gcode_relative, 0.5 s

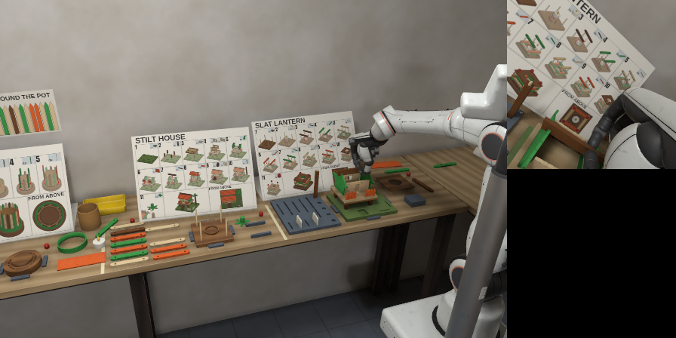R 636 25 130, 7 -10 -99, 99 -9 8, 0, tips 24 53 154, 26 77 157, 9 64 89, -15 61 80, -31 59 72. Base. Camera -592 793 871, 85 -25 -46, -29 -96 -1

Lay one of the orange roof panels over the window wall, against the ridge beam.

G91 G1 X0.0 Y0.0 Z0.0 A0.0 B0.0 C0.0 S19.3
M100 (thumb) -1.3 -17.9 0.3
M100 (index) -2.6 19.6 0.1
M100 (middle) 0.0 -3.4 11.7
M100 (ring) -0.4 -2.1 6.3
M100 (little) -0.8 -1.2 5.4
